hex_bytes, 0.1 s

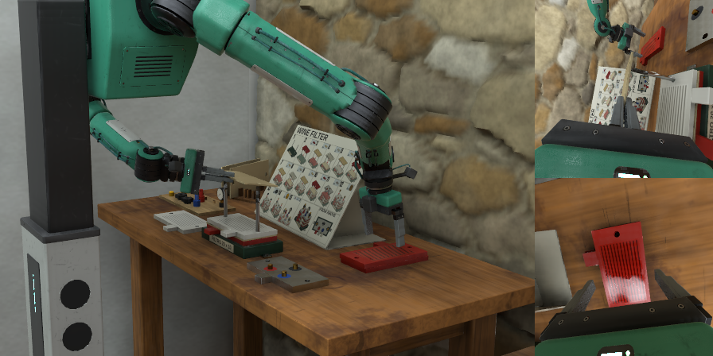R 292 568 1942, 14 99 9, 53 0 -85, 110. L -97 446 2056, 98 17 8, -16 98 -9, 3. Base. Camera 1457, 0 21 98, 100 0 0

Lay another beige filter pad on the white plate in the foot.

8008008008008008000007FE825805800800800FF5800800800
